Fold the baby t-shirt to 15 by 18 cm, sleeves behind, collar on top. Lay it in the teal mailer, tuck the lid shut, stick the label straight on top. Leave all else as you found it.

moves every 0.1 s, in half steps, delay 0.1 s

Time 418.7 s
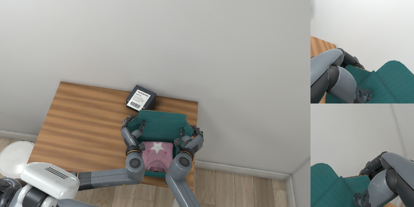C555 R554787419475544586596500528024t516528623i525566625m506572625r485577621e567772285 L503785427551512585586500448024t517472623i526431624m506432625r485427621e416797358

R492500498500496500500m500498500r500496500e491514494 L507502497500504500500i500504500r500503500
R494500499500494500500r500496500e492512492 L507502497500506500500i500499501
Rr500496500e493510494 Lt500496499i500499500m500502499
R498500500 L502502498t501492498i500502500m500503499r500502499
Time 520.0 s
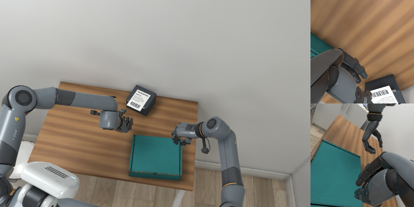C555 R548796409494600503410493543005t517536624i524558624m506558625r486558621e574747314 L486804448534530589493406534025t517474623i525433625m506432625r486432621e404716397

L501512506514508503500
L501512506516508503500
L501512506516506503500
L501512504514506503500
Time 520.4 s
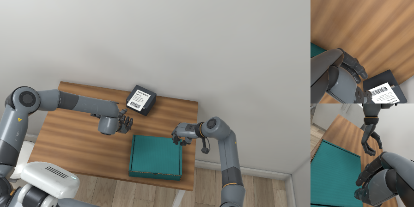C555 R548796409494600503410493543005t517536624i524558624m506558625r486558621e574747314 L487807450539520590497403523025t517474623i525433625m506432625r486432621e407717397

L501514506514508503500
L503514507514508503500
L503514507514508503500
L503514507516508503500
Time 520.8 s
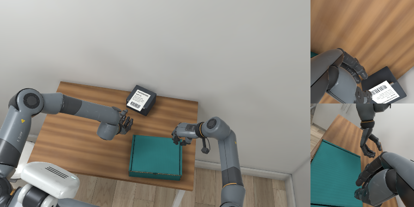C555 R548796409494600503410493543005t517536624i524558624m506558625r486558621e574747314 L488809452543512589501401513025t517474623i525433625m506432625r486432621e409720397

L505512507514506503500e516512499
L503508503508504502500
hold
hold
